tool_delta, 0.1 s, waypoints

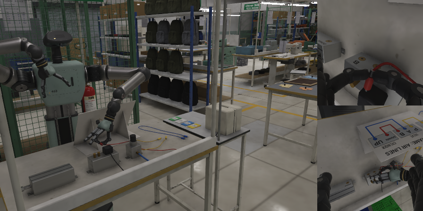R -605 335 1465, 30 94 17, 82 -34 46, 126, tips 0 -75 145, 23 74 147, 0 74 147, -23 74 147. L -359 646 1371, -36 85 -39, 59 53 61, 4, tips 0 13 129, 23 -86 142, 0 -9 130, -23 -78 145. Base. Camera 754, -1 29 96, 100 2 0

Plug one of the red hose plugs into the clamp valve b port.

R500500500500500500500 L543471575503503506496t500487491i500497498m500521485r500500500 B500499500
